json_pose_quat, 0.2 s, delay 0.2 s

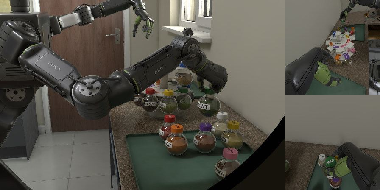R 647 -234 220, 11 56 -82, 98 -20 0, 21, tips 15 22 124, 15 70 125, 7 45 62, -10 42 56, -22 42 51. L 513 379 340, -26 -22 -94, -64 77 0, 48, tips 15 -4 124, 15 -89 126, 7 -43 74, -10 -40 66, -22 -39 59. Base. Camera 264 -1141 489, 16 94 -29, 99 -17 0
{"right": {"position": [0.647, -0.234, 0.220], "rotation": [0.188, -0.738, -0.606, -0.231], "gripper": 0.021, "thumb": [0.015, 0.022, 0.124], "index": [0.015, 0.070, 0.125], "middle": [0.007, 0.045, 0.062], "ring": [-0.010, 0.042, 0.056], "little": [-0.022, 0.042, 0.051]}, "left": {"position": [0.513, 0.379, 0.340], "rotation": [0.162, 0.333, -0.927, 0.058], "gripper": 0.048, "thumb": [0.015, -0.004, 0.124], "index": [0.015, -0.089, 0.126], "middle": [0.007, -0.043, 0.074], "ring": [-0.010, -0.040, 0.066], "little": [-0.022, -0.039, 0.059]}, "base": [0.000, 0.000, 0.000]}

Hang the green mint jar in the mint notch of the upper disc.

{"right": {"position": [0.615, -0.141, 0.236], "rotation": [0.210, -0.667, -0.684, -0.207], "gripper": 0.006, "thumb": [0.017, 0.042, 0.119], "index": [0.018, 0.049, 0.119], "ring": [-0.011, 0.042, 0.057], "little": [-0.022, 0.042, 0.050]}, "left": {"gripper": 0.047, "thumb": [0.016, -0.003, 0.124], "index": [0.015, -0.090, 0.125], "little": [-0.021, -0.039, 0.059]}}
